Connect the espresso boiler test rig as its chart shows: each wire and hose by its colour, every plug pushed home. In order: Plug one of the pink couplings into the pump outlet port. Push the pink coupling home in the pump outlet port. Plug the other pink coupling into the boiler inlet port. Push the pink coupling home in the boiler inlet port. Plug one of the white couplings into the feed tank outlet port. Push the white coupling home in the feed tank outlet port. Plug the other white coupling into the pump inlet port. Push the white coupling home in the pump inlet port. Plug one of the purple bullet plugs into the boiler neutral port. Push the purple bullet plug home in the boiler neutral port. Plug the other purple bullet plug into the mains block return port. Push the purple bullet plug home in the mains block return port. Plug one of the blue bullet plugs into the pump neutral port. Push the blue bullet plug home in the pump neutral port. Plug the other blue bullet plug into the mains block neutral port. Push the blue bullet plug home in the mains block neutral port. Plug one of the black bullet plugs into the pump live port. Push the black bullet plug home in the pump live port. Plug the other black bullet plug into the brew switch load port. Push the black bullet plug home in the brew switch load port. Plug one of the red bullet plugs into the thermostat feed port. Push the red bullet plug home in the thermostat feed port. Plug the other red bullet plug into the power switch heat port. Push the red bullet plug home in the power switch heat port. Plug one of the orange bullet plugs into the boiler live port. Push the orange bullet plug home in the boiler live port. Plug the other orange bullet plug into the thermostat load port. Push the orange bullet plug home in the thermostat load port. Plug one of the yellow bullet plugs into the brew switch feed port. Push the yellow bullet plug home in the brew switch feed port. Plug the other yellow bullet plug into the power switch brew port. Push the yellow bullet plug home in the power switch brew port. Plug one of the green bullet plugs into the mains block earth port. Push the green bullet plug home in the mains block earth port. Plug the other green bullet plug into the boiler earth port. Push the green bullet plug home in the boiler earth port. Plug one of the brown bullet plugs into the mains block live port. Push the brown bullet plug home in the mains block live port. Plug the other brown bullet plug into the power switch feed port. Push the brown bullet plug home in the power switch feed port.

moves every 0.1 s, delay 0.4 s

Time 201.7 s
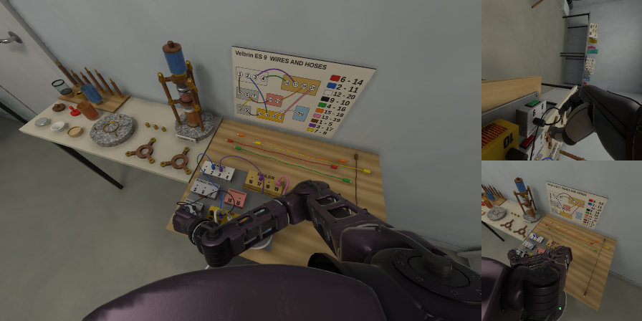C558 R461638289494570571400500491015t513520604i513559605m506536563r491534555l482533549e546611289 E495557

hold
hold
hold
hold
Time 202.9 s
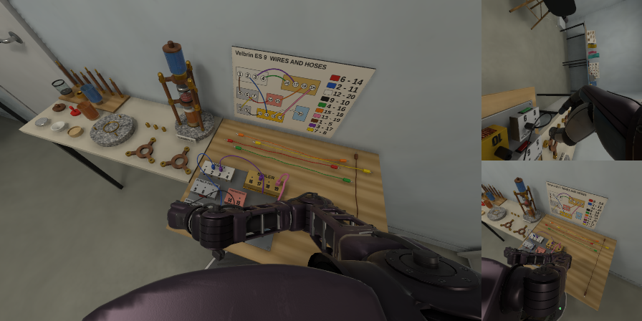C558 R461627289491582556401500484015t513520604i513559605m506536563r491534556l482533549e547614286 E495557

R524487524500518500500e520466514
R526487526501521500500e518468510
R527488527501522500500e518465509
R527488527501522500500e517465507
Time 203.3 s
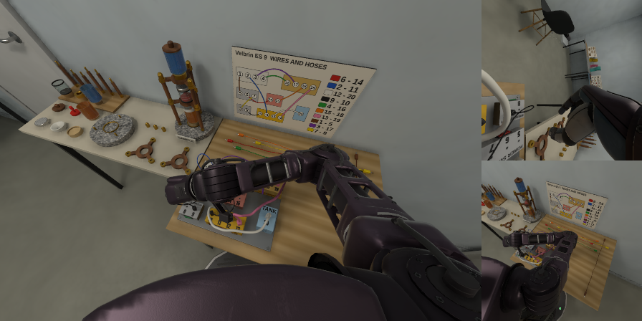C558 R462613298485586549404500471015t513520604i513559605m506536563r491534556l482533549e551591306 E495557

R528489528501522499500e517465506
R529490529501522499500e517465504
R529492529501522499500e516465503
R530492530501522499500e514468500
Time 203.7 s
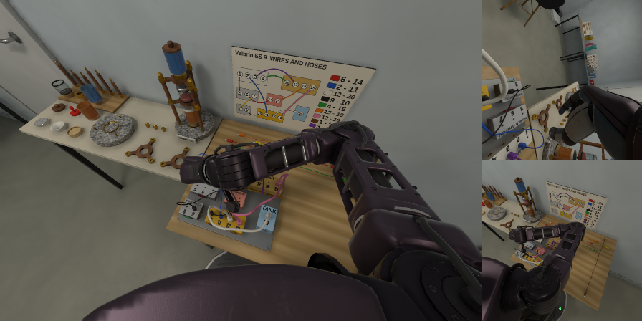C558 R473608308498586552400500496015t513520604i513559605m506536563r491534556l482533549e559578311 E495557

R531494531502521499500e514469498
R531495532502521499500e512469497
R533497533502521499500e511467497
R533498532501522499500e508464497
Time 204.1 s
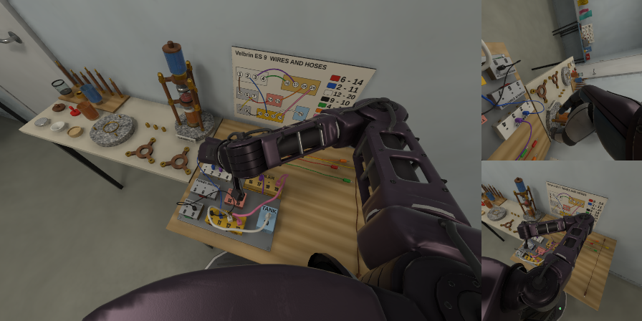C558 R484605320513585551403500525015t513520604i513559605m506536563r491534556l482533549e565564312 E495557

R536500531501521498500e508465495
R538499529501521498500e506465494
R543499526501521498500e509469491
R546498521502521498500e511479491
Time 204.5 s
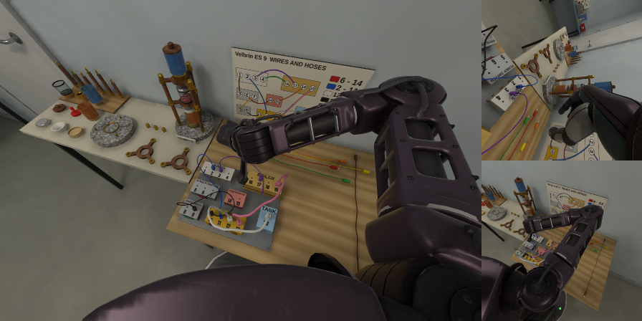C558 R497604332528584547414500551015t513520604i513559605m506536563r491534556l482533549e570553311 E495557

R549499516502521498500e517492489
R551499511501521498500e521497487
R553500505501520498500e521493485
R555501501501520497500e521493484
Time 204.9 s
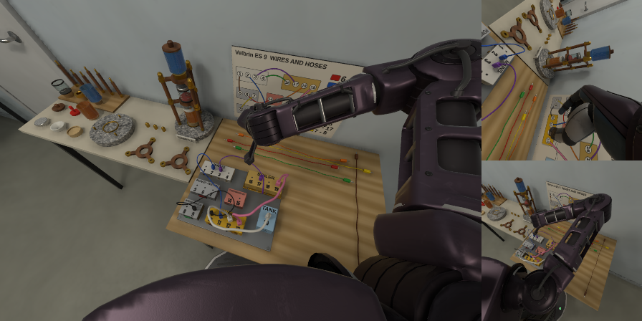C558 R513602343541583538432500573015t513520604i513559605m506536563r491534556l482533549e573539309 E495557

R554505498501519497500e521498484
R554510497501519497500e520503485
R554518497501519497500e516505488
R552524498501519497500e513508491
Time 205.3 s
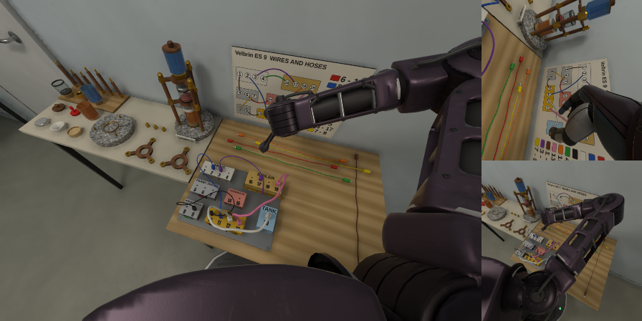C558 R533603348552581526454500589015t513520604i513559605m506536563r491534556l482533549e581536304 E495557

R549532498500518497500e508514496
R546536498500517496500e507519498
R543541498500517496500
R540544498500516496500
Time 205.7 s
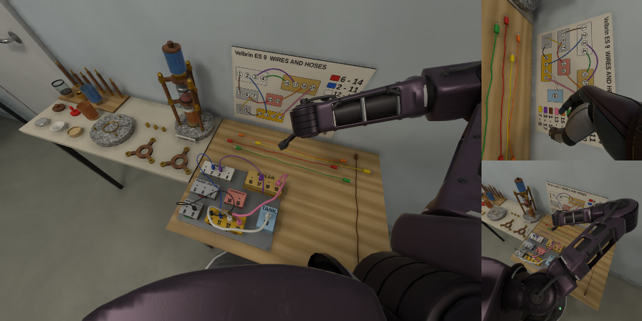C558 R554606347560579513478500598015t513520604i513559605m506536563r491534556l482533549e589536298 E495557

R537546498500515497500
R536547498500514497500
R533544498500512497500
R529540498500510497500
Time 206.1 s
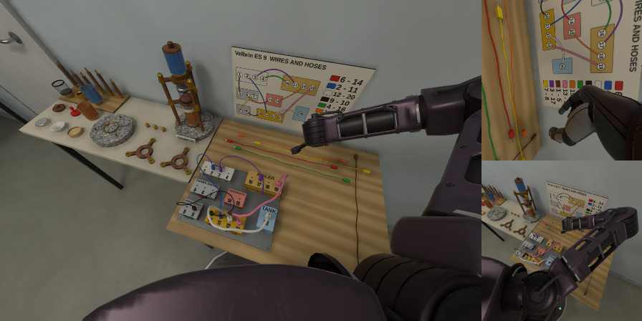C558 R573620346564576499502501600015t513520604i513559605m506536563r491534556l482533549e591543297 E495557

R524534498500508498500e497528499
R519530499500507498500
R513525499
R507520499500502499500e498520497
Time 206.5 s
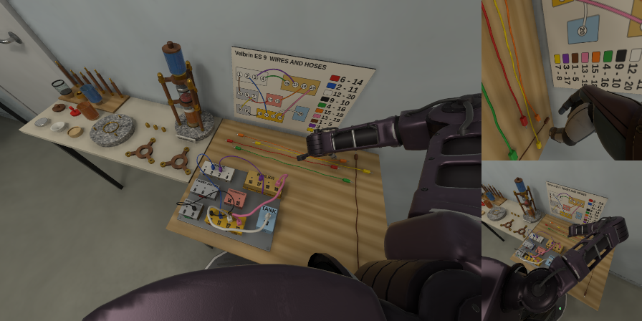C558 R588638346566574485521501598015t513520604i513559605m506536563r491534556l482533549e590555299 E495557

R502511499
hold
hold
R499499499
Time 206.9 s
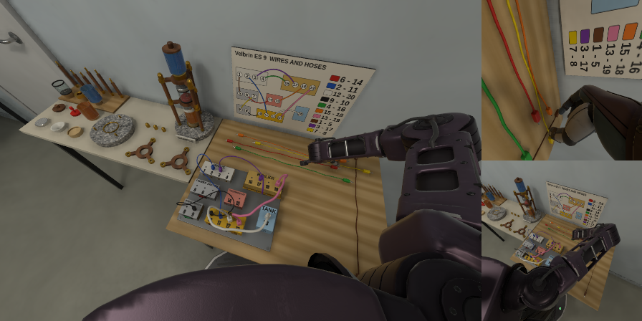C558 R595649345566572479530500595015t513520604i513559605m506536563r491534556l482533549e587565299 E495557

hold
hold
hold
R499499499
hold
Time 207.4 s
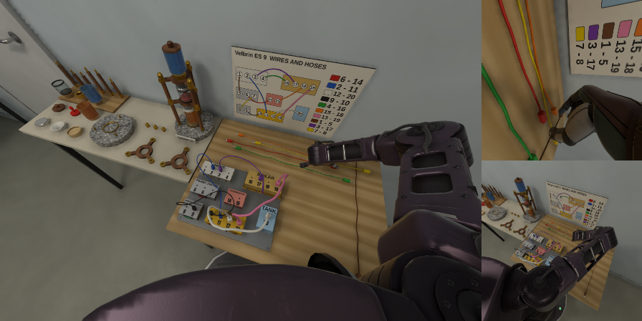C558 R597653345566572478531500595015t513520604i513559605m506536563r491534556l482533549e588568299 E495557

hold
R498504499t500503500i500498500
R497509500t501509498i501491498m500500498r500500498l500500499
R497513500t500504500i500497500m500500499r500500499l500499500
R498513500t500498501i500502501m499500500r500500501
R499511499r500500501
R499508500l501500501
Rt500498500
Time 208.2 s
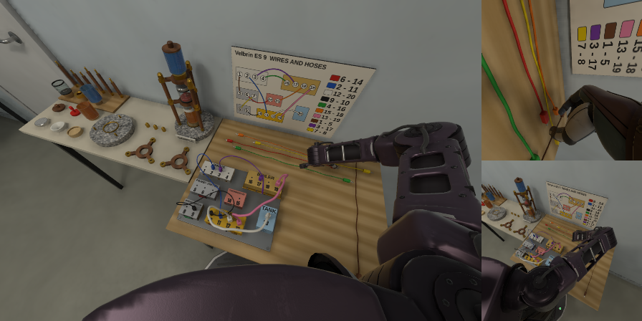C558 R596655345566572478531500595011t513523604i513556605m506536562r491534555l482533549e587569299 E495557

hold
R499499499
hold
hold
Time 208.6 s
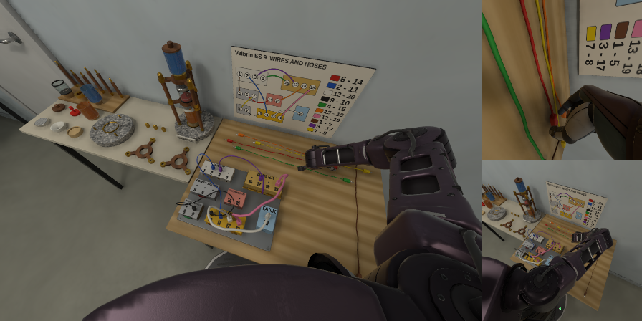C558 R596659345566572478531500595013t513521605i513558606m505536562r492534555l482532550e585572299 E495557

Rt500505500i500494500
R499500499
Rt500505500i500493500
Rt500504500i500493500
Rt500504500i501493500
Rt500504500i501493499
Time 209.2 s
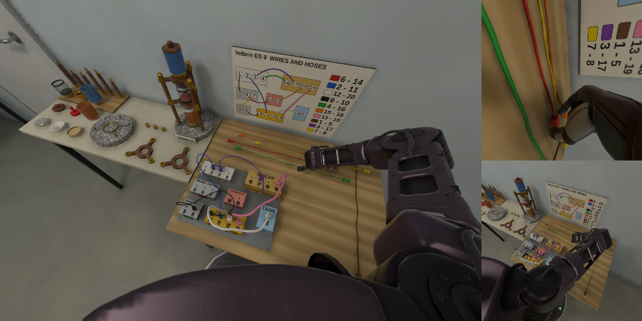C558 R596660345566572478531500595014t513520604i513558606m505536562r492534555l482533550e585573299 E495557

Rt500502499i501495498
Rt500508497i501491496m501500499r500500499l500500499
Rt501514495i502486494m501500497r500500497l500500498
Rt502517494i503485494
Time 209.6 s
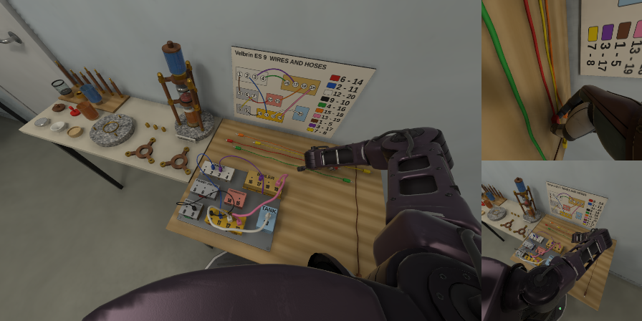C558 R596660345566572478531500595004t513526605i513549606m505536562r492534555l482533550e585573299 E495557

Rt502516495m500500497l501500498
R500500500t502515495m500500497r500500498l501500498
R499501499r500500498
Rt503514495m500500497r500500498l500500498
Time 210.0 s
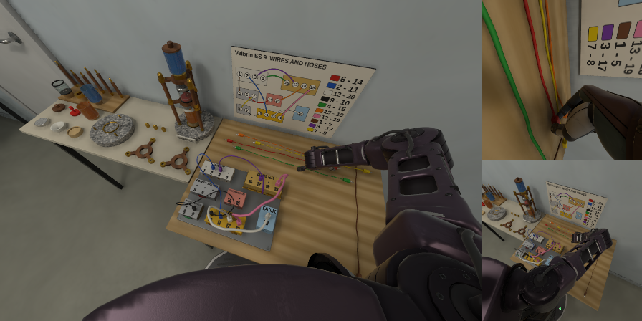C558 R596660345566572478531500595002t512527604i514547605m505536561r492534554l482533549e584573299 E495557

R499502499
Rt505514495i499485493m500500497r500500498l500500498
hold
hold
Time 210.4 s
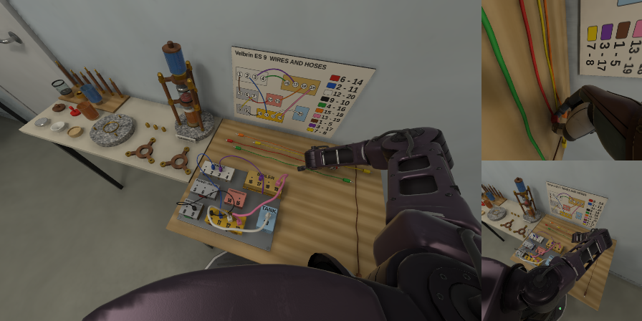C558 R596659345567571479531500595001t512528604i518546606m506536558r492534552l483533547e585573300 E495557

R497493499t506514495m500501499r500501498l500501499
R495484499500499501500
R490473499501495504500
R485468497502490508500
